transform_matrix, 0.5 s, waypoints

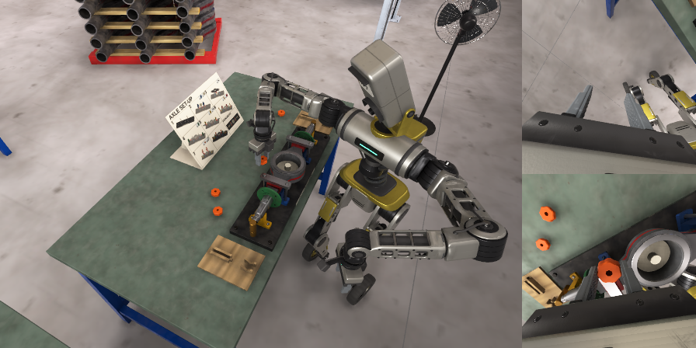R 320 -323 1017, 0 0 -100, -99 -15 0, 39. L 462 217 1007, 0 0 -100, -61 -79 -1, 58. Base. Camera 925 371 1933, -44 -51 -74, -76 65 1
right matrix: 0.146 -0.989 -0.002 0.320 -0.989 -0.146 -0.002 -0.323 0.002 0.002 -1.000 1.017; gripper: 0.039
left matrix: 0.792 -0.611 0.003 0.462 -0.611 -0.792 0.004 0.217 0.000 -0.005 -1.000 1.007; gripper: 0.058
base: 0.000 0.000 0.000

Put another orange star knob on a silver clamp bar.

right matrix: 0.146 -0.989 -0.004 0.322 -0.989 -0.146 -0.003 -0.322 0.003 0.004 -1.000 1.018; gripper: 0.000
left matrix: 0.792 -0.611 0.004 0.462 -0.611 -0.792 0.003 0.219 0.001 -0.005 -1.000 1.008
base: -0.006 0.000 -0.067
